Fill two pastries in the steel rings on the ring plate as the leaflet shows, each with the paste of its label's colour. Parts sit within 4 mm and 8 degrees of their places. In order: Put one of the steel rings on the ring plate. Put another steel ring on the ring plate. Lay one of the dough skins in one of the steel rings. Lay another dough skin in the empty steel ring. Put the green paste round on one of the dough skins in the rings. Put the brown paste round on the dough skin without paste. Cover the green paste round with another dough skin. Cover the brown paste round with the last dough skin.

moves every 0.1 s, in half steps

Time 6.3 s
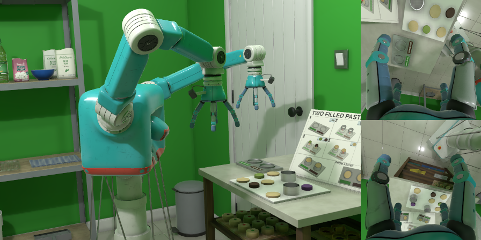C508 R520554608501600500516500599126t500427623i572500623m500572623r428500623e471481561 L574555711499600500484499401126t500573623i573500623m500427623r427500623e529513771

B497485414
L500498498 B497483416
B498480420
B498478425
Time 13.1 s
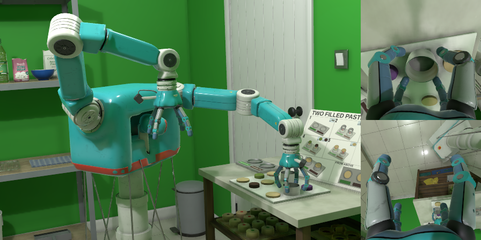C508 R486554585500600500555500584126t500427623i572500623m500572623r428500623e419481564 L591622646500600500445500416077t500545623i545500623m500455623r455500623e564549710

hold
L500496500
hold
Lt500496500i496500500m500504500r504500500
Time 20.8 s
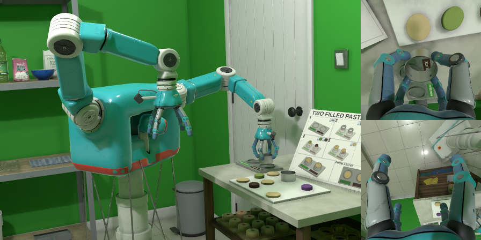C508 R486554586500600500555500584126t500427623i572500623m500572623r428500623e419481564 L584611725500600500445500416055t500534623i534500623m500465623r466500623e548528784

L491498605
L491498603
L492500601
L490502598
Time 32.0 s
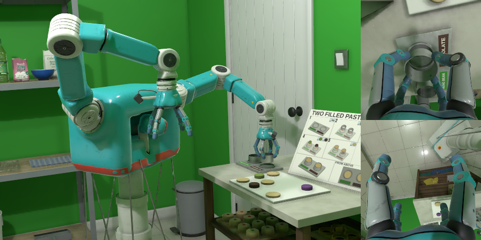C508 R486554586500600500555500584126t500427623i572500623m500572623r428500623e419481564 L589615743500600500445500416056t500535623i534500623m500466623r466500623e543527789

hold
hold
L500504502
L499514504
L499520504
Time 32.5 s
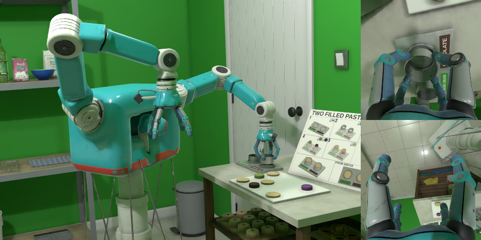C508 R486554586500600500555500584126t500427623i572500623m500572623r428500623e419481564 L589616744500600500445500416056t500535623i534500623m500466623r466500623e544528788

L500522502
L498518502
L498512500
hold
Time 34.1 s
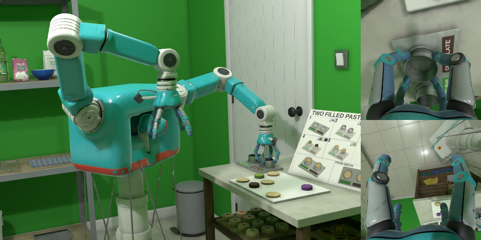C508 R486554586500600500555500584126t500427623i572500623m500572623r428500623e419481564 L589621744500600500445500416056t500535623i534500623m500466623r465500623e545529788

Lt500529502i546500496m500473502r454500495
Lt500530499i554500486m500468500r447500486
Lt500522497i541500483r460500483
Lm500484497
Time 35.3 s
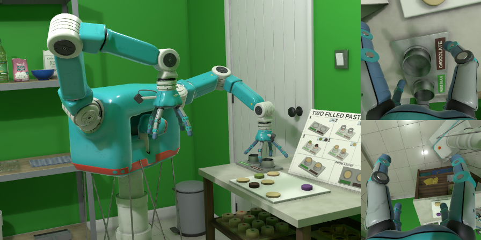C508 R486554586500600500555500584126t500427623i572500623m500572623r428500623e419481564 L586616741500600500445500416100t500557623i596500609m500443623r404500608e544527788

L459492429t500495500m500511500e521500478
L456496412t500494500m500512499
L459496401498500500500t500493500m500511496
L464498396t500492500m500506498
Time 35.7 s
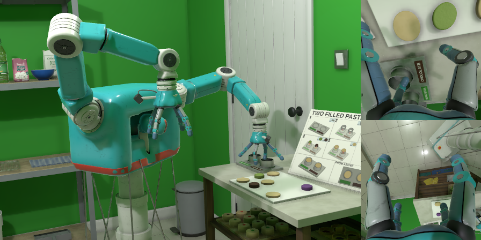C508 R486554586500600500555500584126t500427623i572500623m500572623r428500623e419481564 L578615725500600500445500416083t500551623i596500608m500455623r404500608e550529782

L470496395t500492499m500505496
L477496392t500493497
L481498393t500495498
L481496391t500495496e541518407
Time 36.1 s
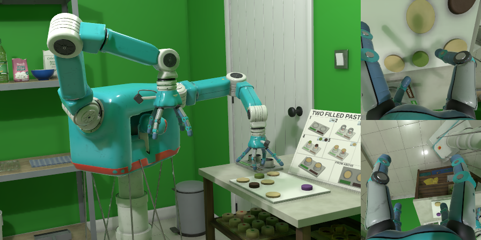C508 R486554586500600500555500584126t500427623i572500623m500572623r428500623e419481564 L572615698500600500445500416066t500541621i596500608m500462618r404500608e561536766

L483496392t500495500i499500501m500506499r501500501
L485496392t500498498i501500500m500501500r501500500
L490496391m500499500
L495498392r499500499
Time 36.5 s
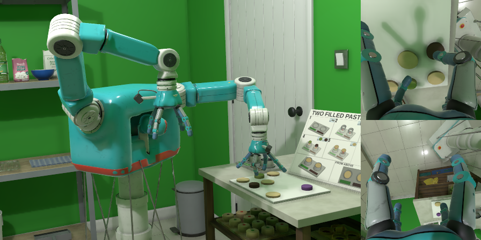C508 R486554586500600500555500584126t500427623i572500623m500572623r428500623e419482564 L569615674500600500445500416060t500537619i597500608m500464618r406500610e567539744

L500498391r497500497
L507500397r497500497
L513504407r497500497
L515508423r498500498
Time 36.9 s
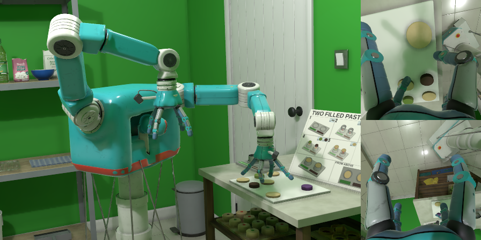C508 R486554585500600500555500584126t500427623i572500623m500572623r428500623e419482564 L570616651500600500445500416062t500538619i595500610m500462618r406500611e567544722

L516512440r498500498
L513514462
L506514483
L501508496r498500498
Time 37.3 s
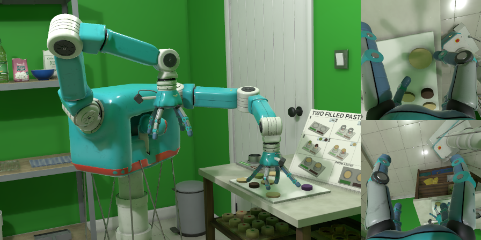C508 R486554585500600500555500584126t500427623i572500623m500572623r428500623e419482564 L573619642500600500445500416062t500538619i595500610m500462618r407500611e565547712

hold
Lr498500498
Lr498500498
L500500502r498500498
L502508500r498500498
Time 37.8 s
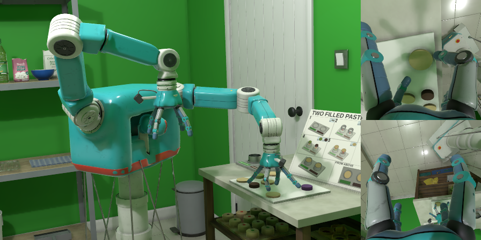C508 R486554585500600500555500584126t500427623i572500623m500572623r428500623e419482564 L573620642500600499445500416062t500538619i595500610m500462618r409500613e565548712

L502520500
L500528500
L500530502
L500524502r496500497
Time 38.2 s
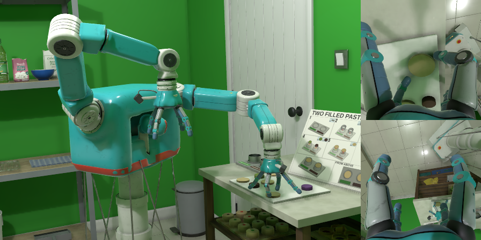C508 R486554585500600500555500584126t500427623i572500623m500572623r428500623e419482564 L574626642500600500445500416062t500538619i595500610m500462618r410500614e564551711

L498514502
L498506500
L500506502r497500497
L500506502r497500497
Lr497500497
Lt500499499m500505496
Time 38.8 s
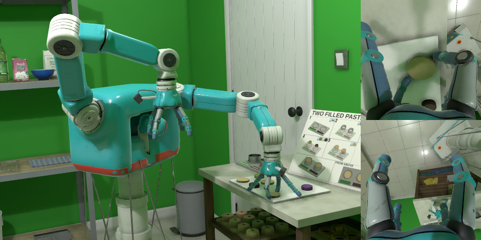C508 R486554586500600500555500584126t500427623i572500623m500572623r428500623e419482564 L574627642500600499445499416062t500537618i595500610m500462618r407500612e564552711

L500508502t500495495m500506495
L500510502m500506495
L501510504500500502500i501500499m500504497
L501508504497500503500m500503498
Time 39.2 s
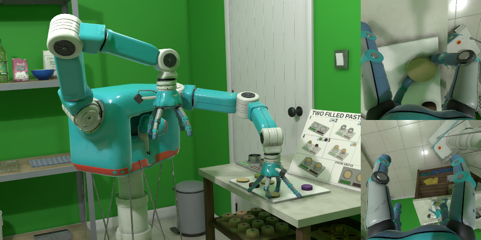C508 R486554585500600500555500584126t500427623i572500623m500572623r428500623e419482564 L573629642499600498445498416051t500533613i595500610m500468612r407500611e564553711

L501506504498500502500t500499501m500501500
L500506502498500502500t500502504i500500499r498500498
L500506502498500502500t500501503m500502500r499500499
Lt500499501i499500500
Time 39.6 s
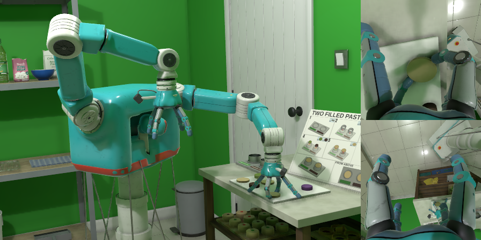C508 R486554586501600500555500584126t500427623i572500623m500572623r428500623e419482564 L574629642498600496445495417050t500533614i594500611m500469611r407500612e564553712

Lt500499500
hold
L499504504
L499492504
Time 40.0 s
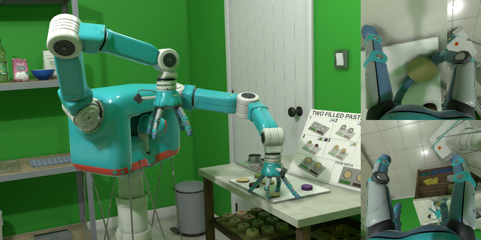C508 R486554586500600500555500584126t500427623i572500623m500572623r428500623e419482564 L574629642497600495445495417049t500533613i590500614m500470611r408500612e564553713

L499478506
L500460510t500498499m500502500
L499450524r498500499
L501452549
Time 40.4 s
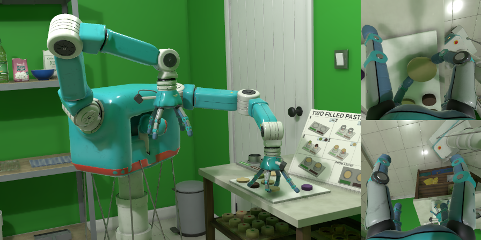C508 R486554585500600500555500584126t500427623i572500623m500572623r428500623e419482564 L574622645498600496445495416049t500533614i590500614m500470612r408500612e566549716

L502458572m500503499
L504472593502500500500
L503484603r501500501e504472591
L503492607
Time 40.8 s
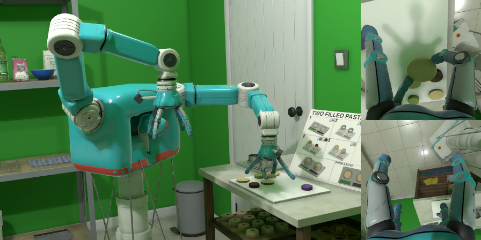C508 R486554585500600500555500584126t500427623i572500623m500572623r428500623e419481564 L575616663498600496445496417048t500532613i590500614m500471611r407500611e568543735

L503496607
L503500607502500498500r499500499
L505498606
L505498606
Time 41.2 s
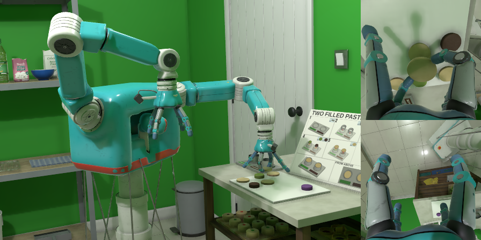C508 R486554586500600500555500584126t500427623i572500623m500572623r428500623e419480564 L576616684499600497445497417048t500532613i590500614m500471611r408500612e564539756

L504498608502500500500
L503498607
L503496607
L503496605502500500500
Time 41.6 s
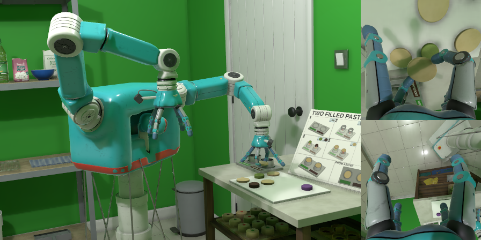C508 R486554586500600500555500584126t500427623i572500623m500572623r428500623e419480564 L577616711499600498445497416048t500532613i590500614m500471611r408500613e556534775

L504498608
L505498608
L503498605
L503498605502500498500
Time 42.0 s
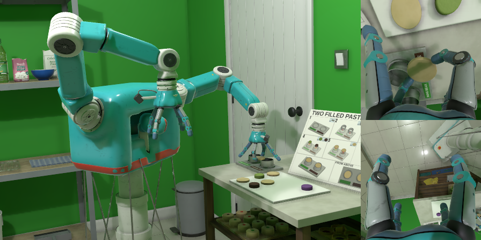C508 R486554586500600500555500584126t500427623i572500623m500572623r428500623e419480564 L578616731499600498445498416048t500532613i590500614m500471611r408500613e544527788

L505498608
L503500603
L503500597
L504500583502500500500
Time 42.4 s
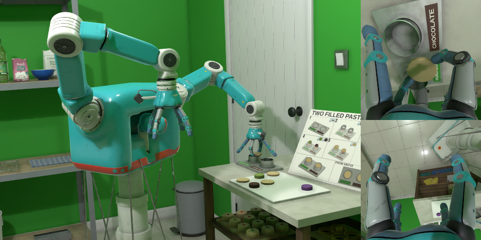C508 R486554586500600500555500584126t500427623i572500623m500572623r428500623e419480564 L579616757500600499445499416047t500532613i590500614m500471611r408500613e533521795

L502502566
L500504545
L500504527
L499502512
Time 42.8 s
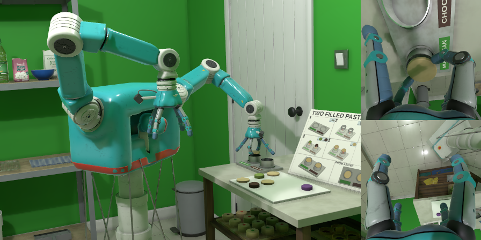C508 R486554586500600500555500584126t500427623i572500623m500572623r428500623e419480564 L579617767499600500445499417047t500532613i590500614m500471611r408500613e530519797

hold
L500498502
Lt500498499
hold
L500502500
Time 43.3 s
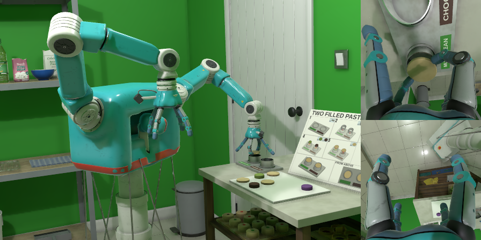C508 R486554586500600500555500584126t500427623i572500623m500572623r428500623e419480564 L579618768499600500445500416047t500532613i590500614m500471611r408500613e530519797

L502506500
L502506502
L500504500
hold
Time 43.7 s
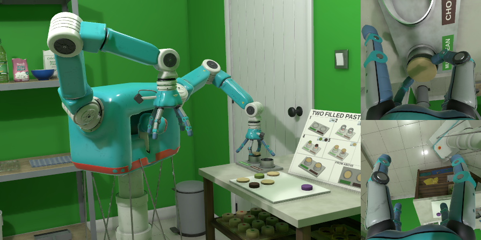C508 R486554586500600500555500584126t500427623i572500623m500572623r428500623e419480564 L580619768499600500445500416047t500532613i590500614m500471611r408500613e531520797

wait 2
L500498502t500499500i502500499m500501500r499500499
Lt500501500i501500500m500501500r499500500
Lt500502501m500498500
Lt500502502m500497501
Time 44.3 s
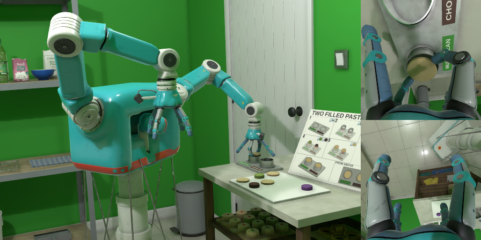C508 R486554586500600500555500584126t500427623i572500623m500572623r428500623e419480564 L580619768499600500445500416049t500533613i590500614m500471612r409500613e531520797

Lt500504504m500495502r500500501
Lt500505506i503500498m500492507r499500499
Lt500504504i505500496r497500498
Lt500503502m500496504r497500497
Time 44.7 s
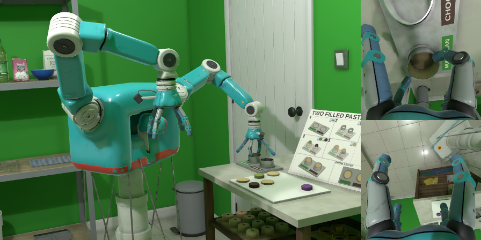C508 R486554585501600500555500584126t500427623i572500623m500572623r428500623e419480564 L580619768499600499445499416059t500536617i591500613m500463617r409500613e531520797

Lt500504500i504500496r497500497
Lt500501498i503500497r497500497
Lt500499497r495500495
Lt500497497i502500498
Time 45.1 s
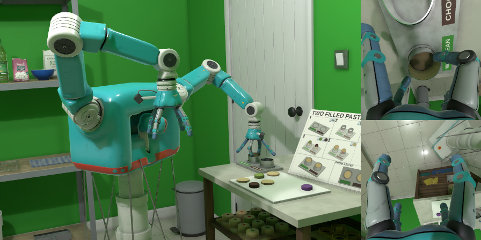C508 R486554586500600500555500584126t500427623i572500623m500572623r428500623e419480564 L580619768499600500445499416060t500536615i593500612m500462618r408500612e531520797

L498494500i502500498
L499480496t500501503r495500495
L502476482t500503504i504500496r497500497
L504482462500498498500r497500497
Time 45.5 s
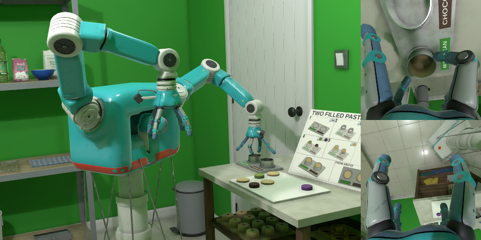C508 R486554586500600500555500584126t500427623i572500623m500572623r428500623e419480564 L580616765500600500445500416061t500537617i592500612m500462618r407500612e531519797

L509490441500496498500
L514494421500496500500
L514494409500496500500
L515496405500496500500
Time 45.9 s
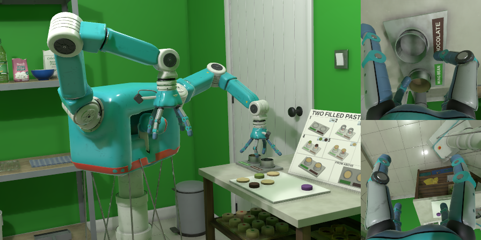C508 R486554586500600500555500584126t500427623i572500623m500572623r428500623e419480564 L583615747500600500448500415062t500538618i592500612m500462618r408500612e538524793

L516496403500496500500e552528458
L517496399500494500500e554524451
L517498399
L514504403500496500500
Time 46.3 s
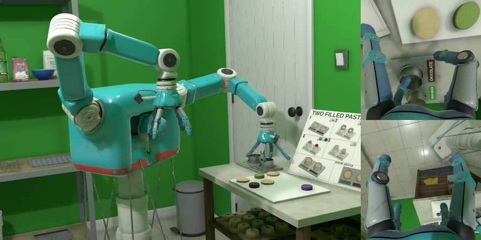C508 R486554585500600500555500584126t500427623i572500623m500572623r428500623e419481564 L587615725499600500451500413062t500538618i592500612m500462618r408500612e550530782

L513508415498494498500
L510512428
L505514450500496500500
L504516472
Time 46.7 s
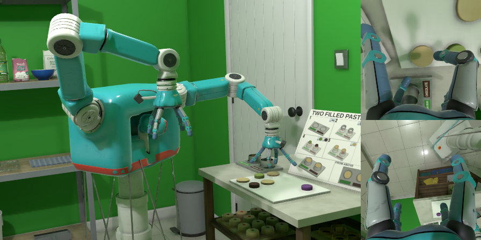C508 R486554585500600500555500584126t500427623i572500623m500572623r428500623e419481564 L589619711500600500454500411062t500538618i592500612m500462618r408500612e558536771

L501512488
hold
hold
L500498502
L500498502
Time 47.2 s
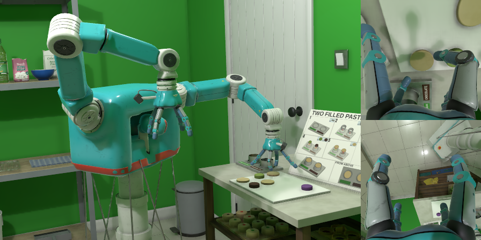C508 R486554586500600500555500584126t500427623i572500623m500572623r428500623e419481564 L589620710500600500454500411062t500538618i592500612m500462618r408500612e559537770

L498502502
L498512502
L498522502
L500526502
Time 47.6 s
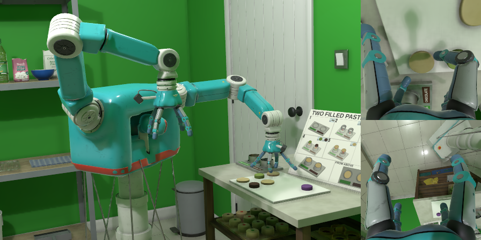C508 R486554586500600500555500584126t500427623i572500623m500572623r428500623e419481564 L589623711500600500454500411062t500538618i592500612m500462618r408500612e559539769

L500524500
L498518500
L498510500
hold
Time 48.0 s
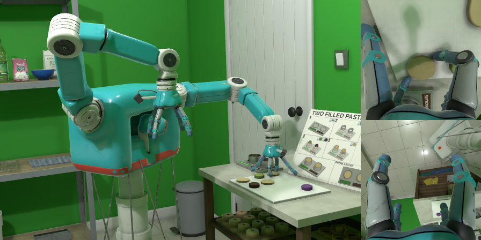C508 R486554586500600500555500584126t500427623i572500623m500572623r428500623e419481564 L589627710500600500454500411062t500537618i592500612m500462618r408500612e560541768

hold
Lt500500501
hold
L500504502t500496498m500506495
L500508502t500495495
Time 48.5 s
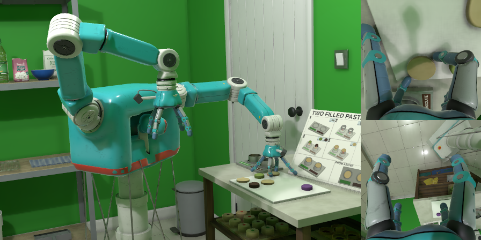C508 R486554586500600500555500584126t500427623i572500623m500572623r428500623e419481564 L589627710500600500454500411057t500536616i592500612m500465616r408500612e560541768

L500510502500500500500m500505495
L501510504498500502500m500504496
L501508504496500501500t500499499m500503498
L499506506496498501500t500500502m500501500
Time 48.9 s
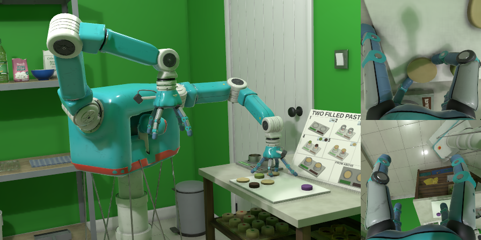C508 R486554585500600500555500584126t500427623i572500623m500572623r428500623e419481564 L589629710499600497454497411050t500533612i592500612m500469611r408500612e560542769

L499506504498498502500t500502505i503500497r497500498
L499506504500500502500t500500502i502500498m500502500r498500498
Lt500499501
Lt500499500i502500498
L499506504t500498500m500503500r502500501
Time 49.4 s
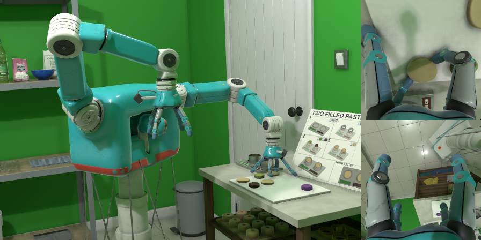C508 R486554585500600500555500584126t500427623i572500623m500572623r428500623e419481564 L589629710498600495454495411050t500533613i590500614m500470611r406500610e559542769

L499498504
L499486504
L494470507
L489452512
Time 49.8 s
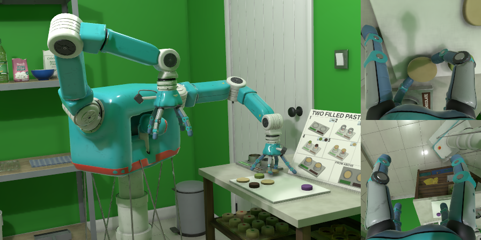C508 R486554585500600500555500584126t500427623i572500623m500572623r428500623e419481564 L588625711498600496454496411049t500533614i590500614m500471612r408500612e559540770

L482448527
L477454546502500498500
L480466561
L486480571502500498500
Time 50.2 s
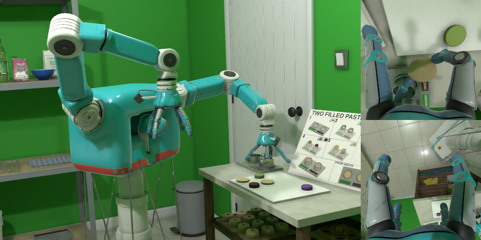C508 R486554586500600500555500584126t500427623i572500623m500572623r428500623e419481564 L585617720499600497454497411048t500533614i590500614m500471612r408500612e553533779

L494490574
L501496576502500500500
L510500572
L518502566502500498500
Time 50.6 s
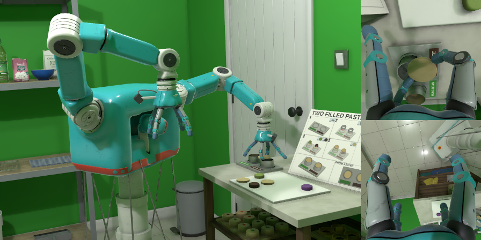C508 R486554586500600500555500584126t500427623i572500623m500572623r428500623e419481564 L586616738500600498454498411048t500533614i590500614m500471612r408500612e545529787

L520502550
L516504530502500500500
L511504515
Lt500498498
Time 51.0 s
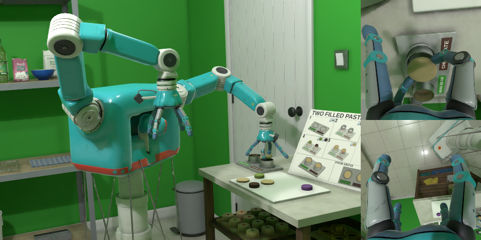C508 R486554586500600500555500584126t500427623i572500623m500572623r428500623e419481564 L589617744500600499454499411048t500532614i590500614m500471612r408500612e543528789

L500498502
L498496502500500498500
hold
L500498500
